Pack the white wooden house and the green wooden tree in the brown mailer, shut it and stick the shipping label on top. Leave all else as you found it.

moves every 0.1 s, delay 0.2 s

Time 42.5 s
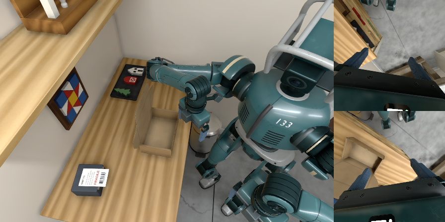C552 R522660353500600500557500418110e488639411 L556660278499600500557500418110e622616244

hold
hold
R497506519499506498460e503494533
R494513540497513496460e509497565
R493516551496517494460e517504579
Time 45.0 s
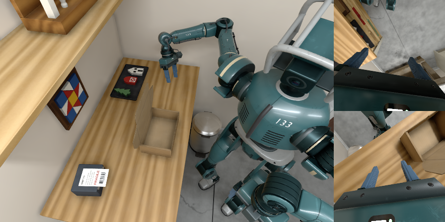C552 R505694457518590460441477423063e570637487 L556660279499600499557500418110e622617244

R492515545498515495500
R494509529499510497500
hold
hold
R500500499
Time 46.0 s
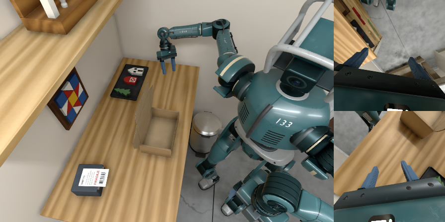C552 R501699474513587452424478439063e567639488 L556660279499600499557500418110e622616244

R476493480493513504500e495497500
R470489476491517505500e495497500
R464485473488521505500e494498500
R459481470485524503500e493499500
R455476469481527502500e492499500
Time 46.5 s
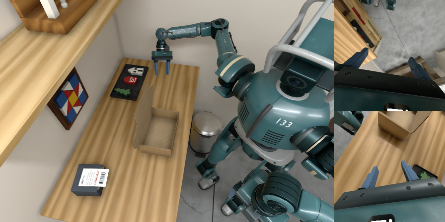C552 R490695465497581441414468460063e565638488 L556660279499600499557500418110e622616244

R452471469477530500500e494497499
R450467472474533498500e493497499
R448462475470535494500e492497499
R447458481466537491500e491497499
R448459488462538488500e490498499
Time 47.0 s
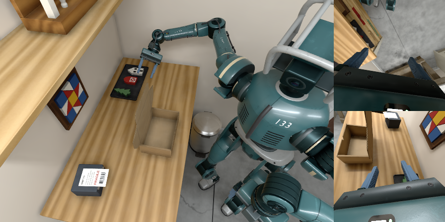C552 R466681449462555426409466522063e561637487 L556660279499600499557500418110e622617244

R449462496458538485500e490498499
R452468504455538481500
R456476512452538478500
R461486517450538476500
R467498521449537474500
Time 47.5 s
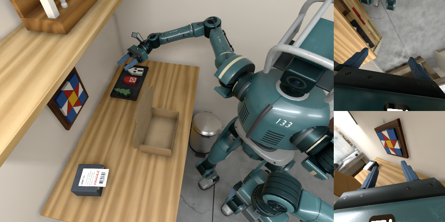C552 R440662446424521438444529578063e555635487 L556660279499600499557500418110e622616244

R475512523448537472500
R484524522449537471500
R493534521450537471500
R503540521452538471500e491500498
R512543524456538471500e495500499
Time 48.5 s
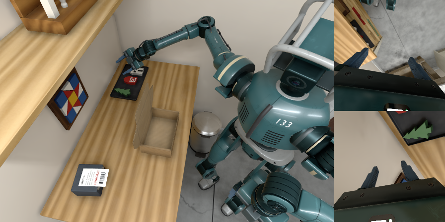C552 R436687471425566504545555430063e548633485 L556660279499600499557500418110e622616244

R528514517477529485500
R526510512479526487500
R522508508482522489500e504495500
R519505505485518491500e504495500
R516504503488515492500e503496500
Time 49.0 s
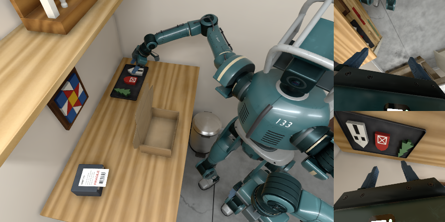C552 R448694479446584505513514402063e550632485 L556660279499600499557500418110e622616244

R512502502491511494500e503498500
R508501501494507496500e500496499
R504501500497504498500e501499500
hold
hold
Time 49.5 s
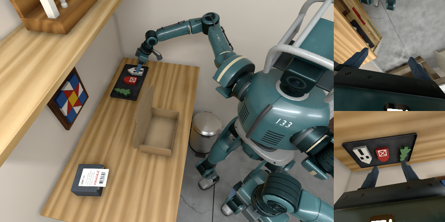C552 R455696481457590500493496400063e552630485 L556660279499600499557500418110e622617244

hold
hold
R484509490500504495500
R468518479499508490500
R459525473499510487500
R460526474499510487500
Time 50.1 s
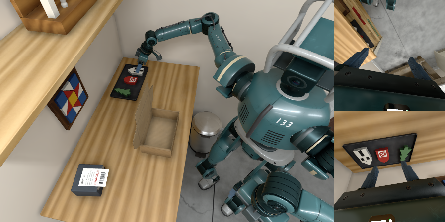C552 R451698478461592501488496401063e542632483 L557660279499600499557500418110e622616244

R464529476499510487500
R469533478499510487500
R477536484500509489500
R486534490500507492500
R494521497
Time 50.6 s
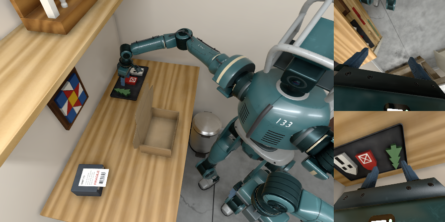C552 R432713465485599503470498405063e513648467 L556660279499600499557500418110e622616244

R499508499500501499500
R500500501
hold
hold
hold
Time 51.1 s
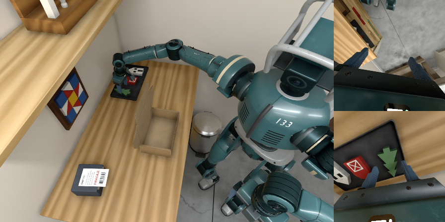C552 R430721464490599504466500406063e509651463 L556660279499600499557500418110e622616244

hold
hold
hold
R500499501
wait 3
R500511498500499500494
R499521497
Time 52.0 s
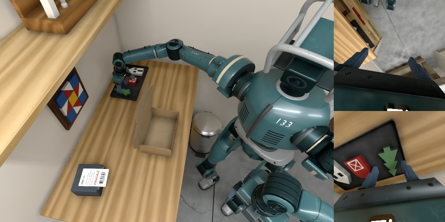C552 R430720464490599504466500406063e509651463 L556660279499600499557500418110e622616244

R499520498
R500510500500500500495
R501503502
R502501504
R501503503
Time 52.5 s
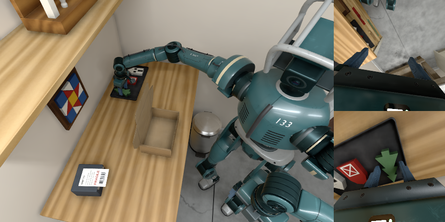C552 R430727463490599504467500406052e508653462 L556660279499600499557500418110e622616244

R500505501
R500505500
hold
hold
R500500500500500500460
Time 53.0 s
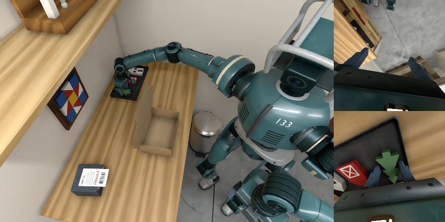C552 R430729464490599504467500406052e508654461 L556660279499600499557500418110e622616244

R500500500500500500460
R500500500500500500460
R500500500500500500490
R500500500500500500490
R500500500500500500490
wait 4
R500484500
R502469500
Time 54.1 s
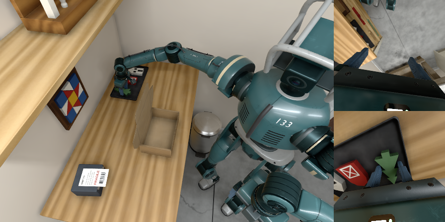C552 R430729464490599504467500406045e508654461 L556660279499600499557500418110e622616244

R514461498
R529465496500499500500
R541474494500498500500
R550483493
R554491492499498499500e542475525
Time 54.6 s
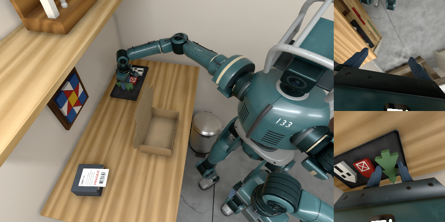C552 R440713463489599504468500405045e519643472 L556660279499600499557500418110e622616244

R555493491499498499500e541477520
R555496490499498499500
R556496491
R555497490500499499500
R554497488500498500500
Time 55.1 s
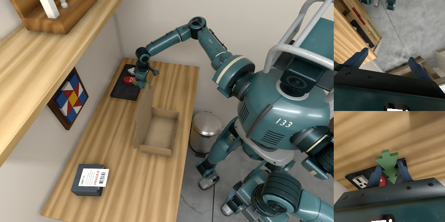C552 R465709459490599503471500404045e536633481 L556660279499600499557500418110e622616244

R553497484
R551496479499498499500e535485502
R546496471e524491500
R538495463499498498500e512495499
R528493455499498496500e493500499
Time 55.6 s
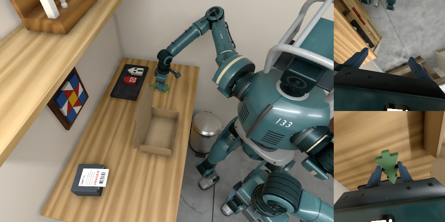C552 R493708451490599503474500404045e556622484 L556660279499600499557500418110e622616244

R519492450498498493500e477507500
R509491446498499493500e460516498
R502492445498499494500e451523495
R496494445499498497500e444529490
R493497445500498500500
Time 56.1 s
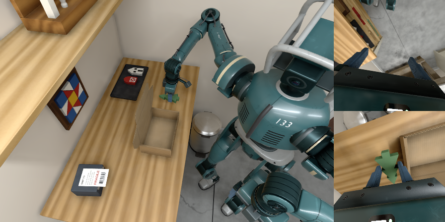C552 R504703427498600501476500403045e551624484 L556660279499600499557500418110e622616244

R489499445500499504500
R488501446500499506500
R487502446501498506500
R485503447501498505500
R481503448500499504500
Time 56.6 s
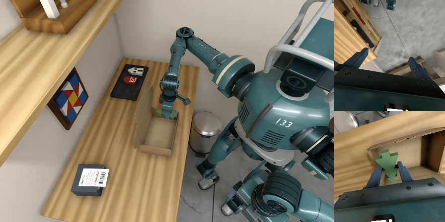C552 R500702399495600501479500402045e521641474 L556660279499600499557500418110e622616244

R480502452500499503500
R487501469
hold
hold
R500500501
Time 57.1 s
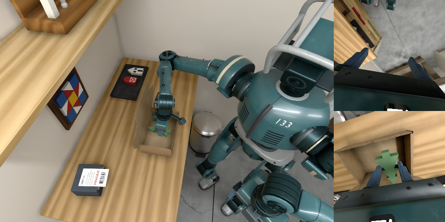C552 R492703377490599502481500402045e501659450 L556660279499600499557500418110e622616244

R499504500
R496523500
R494542501e504509504
R495550502500501500500e504510502
R498545501
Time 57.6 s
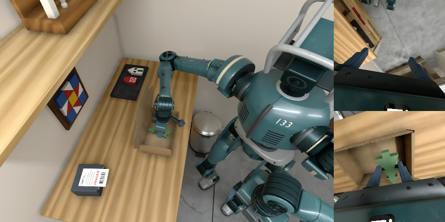C552 R491709377490599502481500402045e501659451 L556660279499600499557500418110e622616244

R500534500500500500500
R501523500
R501513500
R500506500500500500516
R500502500
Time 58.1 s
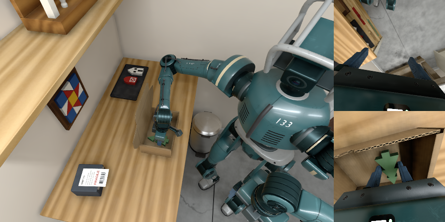C552 R490728377490599502480500402045e503665451 L556660279499600499557500418110e622616244

hold
hold
hold
hold
R500478501
R500457505500500500511
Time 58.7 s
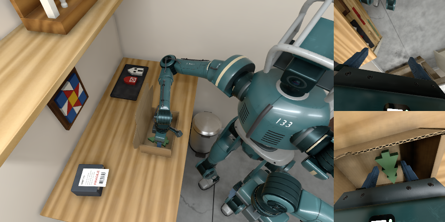C552 R490729377490599502480500402061e503665450 L556660279499600499557500418110e622616244

R501452518
R503462533500500501500
R504472545500499502500
R505479551500499502500
R506484553
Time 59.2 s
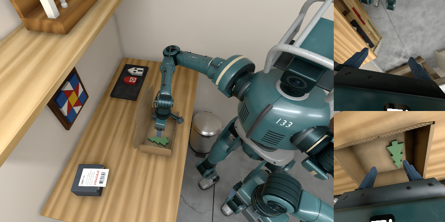C552 R491710387489599502480500402072e506656458 L556660279499600499557500418110e622616244

R506487554501499501500
R505488554e555459530
R504489555501500501500e558463524
R502490555501500502500e559468518
R500491556501499503500
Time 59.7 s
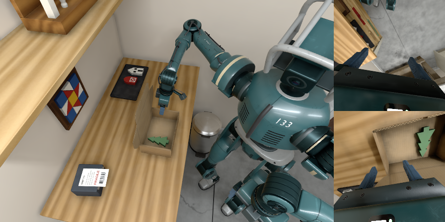C552 R494702417486599502482500402072e536631481 L556660279499600500557500418110e622616244

R497493556501499504500
R493495555501499505500
R488499554501499504500
R482501552501499504500e521498501
R476503550501499503500e508505502
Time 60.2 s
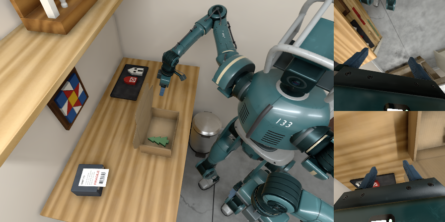C552 R492699443479598503483499401072e558620484 L556660279499600499557500418110e622616244

R472505548501499503500
R470506547501499503500
R470506546501499503500
R469507545501500503500
R468507545501500503500
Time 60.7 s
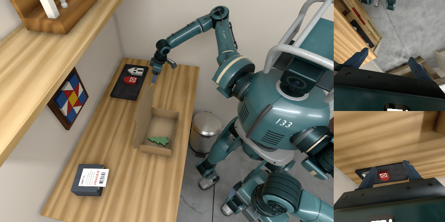C552 R476702471473596503485499401072e560623485 L556660279499600499557500418110e622616244

R467508544501499503500
R468508544501499503500
R468510544501499503500
R468511543501499503500
R468517542501499503500
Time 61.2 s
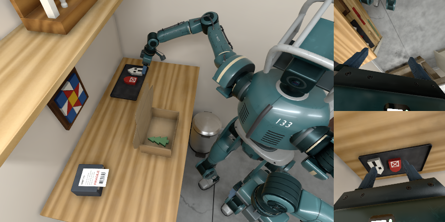C552 R460706494468595504486500401072e548631485 L556660279499600499557500418110e622616244

R471522539500499503500
R478529528500499503500
R487532516
R494522507501500502500
hold
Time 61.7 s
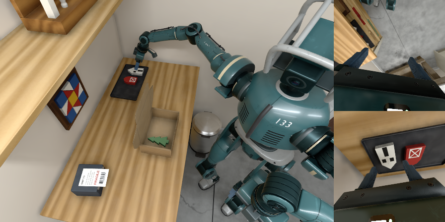C552 R447717511464593504488499401072e534640481 L556660279499600499557500418110e622616244

R500501500
hold
R499502499
R498509499500502499500
R497517499500503500500
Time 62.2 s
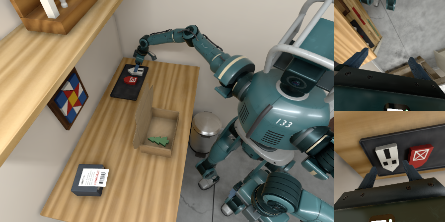C552 R446721512462593504488500401072e531643479 L556660279499600499557500418110e622616244

R497520499500503500500
R499516500500501500460
R500510500500500500460
R501505500500500500460
R500501499500500500460
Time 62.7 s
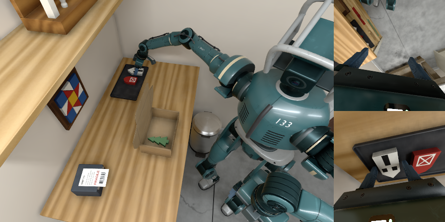C552 R445729511463593506485500401059e526645477 L556660279499600499557500418110e622616244

R500501499500500500490
R500501500500500500490
R500501500500500500490
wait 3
R500486500
R502471498500500499500
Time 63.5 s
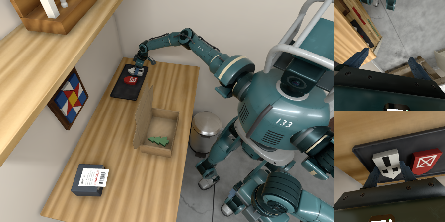C552 R445729511463593506484500401055e526645477 L556660279499600499557500418110e622616244

R510462490
R518464478500501498500e536484516
R525472468500501498500e540481514
R530481461499501498500
R534489458499500497500
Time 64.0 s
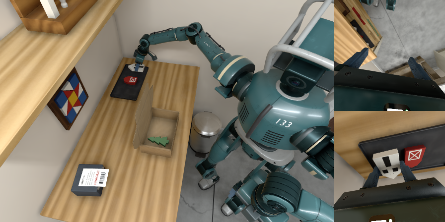C552 R449716507465593506484500401055e536639482 L556660279499600499557500418110e622616244

R534492457499500497500
R534494457
R535496457499501498500
R535496456499501497500
R535497456499501497500e520488499
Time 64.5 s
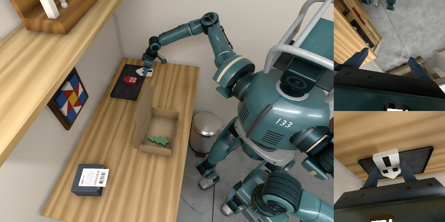C552 R466709486468595506483501401055e553628485 L556660279499600499557500418110e622616244

R534497456499501497500
R534497456
R533496456499500497500
R532495455498500496500
R531494454498501494500e500497499
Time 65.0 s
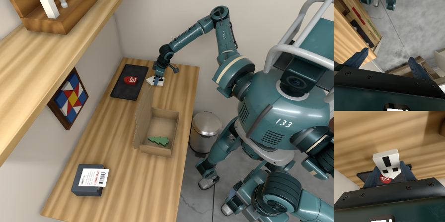C552 R486707461472596506482501402055e564620484 L556660279499600499557500418110e622616244

R529493453498501492500e491502500
R523491450497501488500e476507501
R517490448496501485500e462512500
R508490446497500488500e451519498
R500491446498500493500
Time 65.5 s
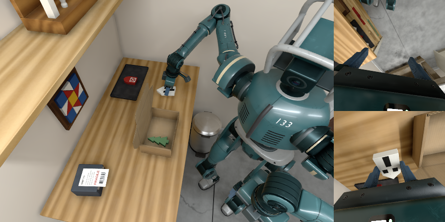C552 R500703439484599504481500402055e560620484 L556660279499600499557500418110e622616244

R493495446499501499500
R488501447500501503500
R483505448502500509500
R481507454502500512500
R487505470501501509500
